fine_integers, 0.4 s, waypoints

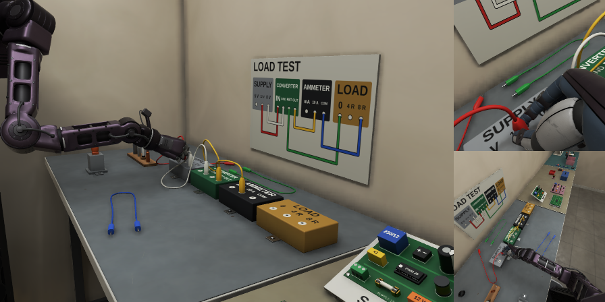R 294 -493 80, 85 3 -53, 0 -100 -6, 1, tips 12 29 105, 14 47 106, 6 37 52, -9 36 47, -18 35 43. Base. Camera -749 -1009 337, 92 33 -21, 34 -94 0
29379,-49259,8006,-26986,549,-14993,116,1221,2858,10465,1400,4721,10577,572,3748,5196,-855,3629,4692,-1817,3518,4300,0,0,0

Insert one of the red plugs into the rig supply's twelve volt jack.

29379,-49259,7206,-26950,568,-14912,0,1562,5469,9342,1826,2236,9328,580,3772,5373,-900,3572,4727,-1788,3517,4306,-23,-35,-3
